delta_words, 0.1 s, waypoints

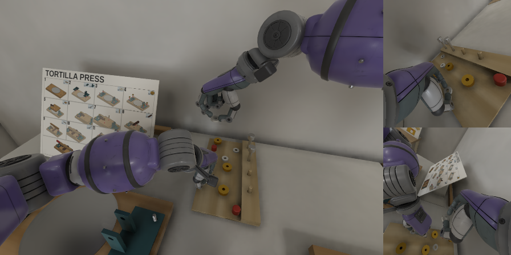R 60 244 367, 0 100 0, -84 0 55, 7, tips 18 31 107, 18 61 107, 6 44 65, -10 42 57. L 41 430 324, 0 100 0, -55 0 -84, 7, tips 18 -31 107, 18 -62 108, 6 -44 66, -10 -41 58. Base. Camera 446, 0 59 81, 100 0 0

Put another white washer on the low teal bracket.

R right 0 tipaway 0 close 5t499502498i501496498m500500500r500500501 L left 7 up 23 tipaway 0 close 7t500499499i501504498m500500499r500500499 B500500500
